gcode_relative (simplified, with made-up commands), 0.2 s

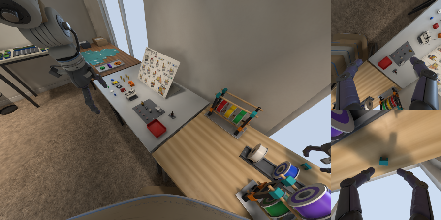R 285 -697 849, 6 -19 -98, 95 30 0, 52, tips 0 -35 146, 0 34 146. L 422 266 1107, 17 0 -99, 98 12 17, 115, tips 0 66 146, 0 -65 146. Base. Camera 98 0 1398, 67 2 -74, 3 -100 0

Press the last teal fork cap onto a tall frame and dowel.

T1 G91 G1 X-4.7 Y-5.3 Z-15.9 A-0.4 B0.0 C-1.6 S52.2
T2 G91 G1 X0.0 Y0.0 Z0.0 A0.0 B0.0 C0.0 S115.1
